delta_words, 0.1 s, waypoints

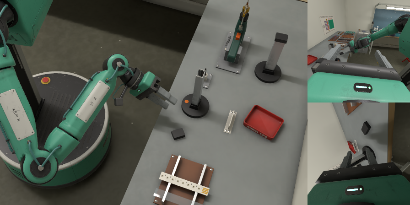R 57 1069 716, 80 51 -31, -44 86 25, 45. L 27 870 1022, -31 7 -95, -94 10 31, 110. Camera 1157, 1 83 56, 100 -1 0

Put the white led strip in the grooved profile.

R left 16 up 2 near 30 tipaway 16 cw 10 tipright 2 L right 0
